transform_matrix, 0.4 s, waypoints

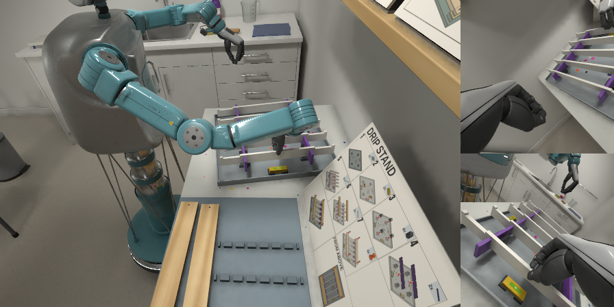R 520 -323 88, -9 1 -100, 6 100 1, 3, tips 14 37 125, 21 55 124, 4 55 126. L 483 159 212, 0 0 -100, -95 32 0, 0, tips 14 -42 123, 21 -50 125, 4 -49 124. Base. Camera 282 -989 675, 9 76 -65, 98 -19 -8
right matrix: -0.994 0.065 -0.087 0.520 0.064 0.998 0.012 -0.323 0.088 0.006 -0.996 0.088; gripper: 0.003; thumb: 0.014 0.037 0.125; index: 0.021 0.055 0.124; middle: 0.004 0.055 0.126
left matrix: -0.317 -0.948 0.000 0.483 -0.948 0.317 -0.002 0.159 0.002 0.000 -1.000 0.212; gripper: 0.000; thumb: 0.014 -0.042 0.123; index: 0.021 -0.050 0.125; middle: 0.004 -0.049 0.124
base: 0.000 0.000 0.000

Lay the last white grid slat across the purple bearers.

right matrix: -0.994 0.077 -0.079 0.520 0.076 0.997 0.016 -0.323 0.080 0.010 -0.997 0.088; gripper: 0.010; thumb: 0.014 0.033 0.126; index: 0.021 0.058 0.124; middle: 0.004 0.059 0.126
left thumb: 0.016 -0.053 0.119; index: 0.020 -0.042 0.122; middle: 0.004 -0.046 0.123
